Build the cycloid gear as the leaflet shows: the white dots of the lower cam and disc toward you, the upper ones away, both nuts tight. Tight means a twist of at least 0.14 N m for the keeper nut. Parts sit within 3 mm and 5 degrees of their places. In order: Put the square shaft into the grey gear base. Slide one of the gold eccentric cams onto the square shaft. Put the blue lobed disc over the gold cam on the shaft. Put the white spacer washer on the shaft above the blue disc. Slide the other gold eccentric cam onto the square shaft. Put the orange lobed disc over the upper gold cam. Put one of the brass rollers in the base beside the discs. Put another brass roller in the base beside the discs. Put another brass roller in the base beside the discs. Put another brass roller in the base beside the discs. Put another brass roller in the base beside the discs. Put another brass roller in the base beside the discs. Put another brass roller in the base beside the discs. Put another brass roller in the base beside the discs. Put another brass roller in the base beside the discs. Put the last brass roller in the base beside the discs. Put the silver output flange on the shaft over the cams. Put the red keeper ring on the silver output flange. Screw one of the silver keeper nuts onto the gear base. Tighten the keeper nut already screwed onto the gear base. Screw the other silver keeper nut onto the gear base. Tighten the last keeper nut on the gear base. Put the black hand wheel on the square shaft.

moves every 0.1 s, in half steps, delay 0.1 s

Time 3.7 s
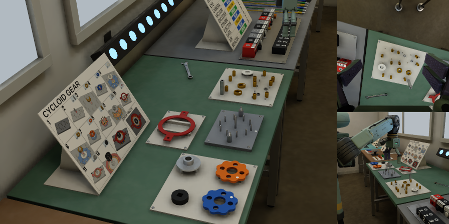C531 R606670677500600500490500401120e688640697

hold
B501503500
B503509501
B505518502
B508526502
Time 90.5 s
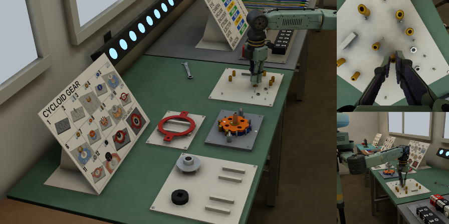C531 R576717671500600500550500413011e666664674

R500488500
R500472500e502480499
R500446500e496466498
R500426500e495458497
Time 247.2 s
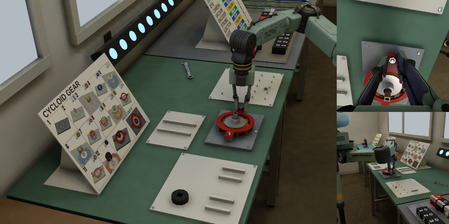C531 R555713613500600500599500487020e622658674

R500500500500396500500e498516501
R500500500500396500500
R500500500500396500500e498516501
R500500500500394500500
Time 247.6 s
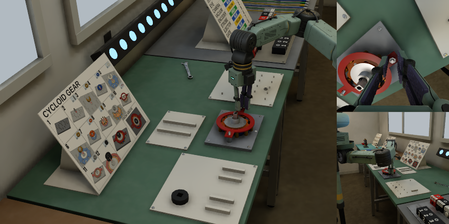C531 R555713613500600500578500562020e621663674

R500500500500398500500e497514500
R500502500500416500500
R500500500500442500500
R500500500500468500500
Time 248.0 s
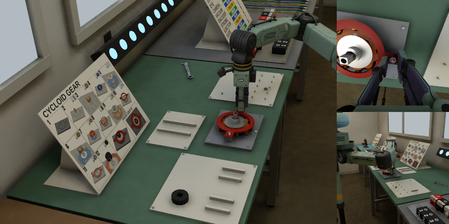C531 R555713613500600500516500599020e621666674

hold
hold
R500500500500500500480
hold
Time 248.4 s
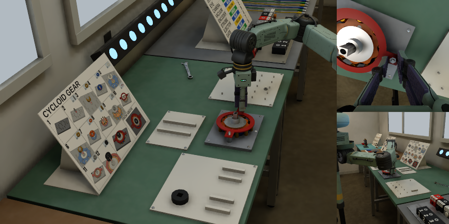C531 R555713613500600500502500600020e620667674

hold
hold
hold
hold
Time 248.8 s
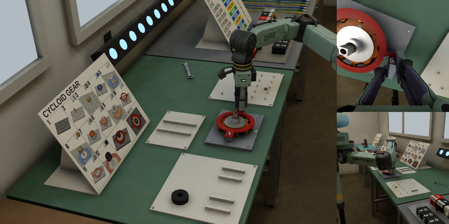C531 R555713613500600500501500600013e620667674

hold
hold
R500500500500504500500
R500500500500522500500
